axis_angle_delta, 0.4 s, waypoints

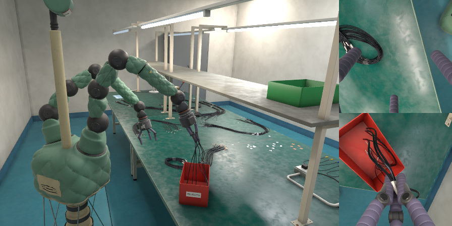R 200 -688 323, 5 -44 -90, 22 -87 44, 6. L 375 -313 177, -5 -35 -94, -79 59 -18, 102. Camera -936 -1028 807, 88 39 -28, 41 -91 2

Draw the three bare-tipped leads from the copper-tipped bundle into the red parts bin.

right position: 0.3 0.1 -9.2; rotation: 0.99 0.11 0.07 5.7; gripper: 0.0
left position: 0.0 0.0 0.0
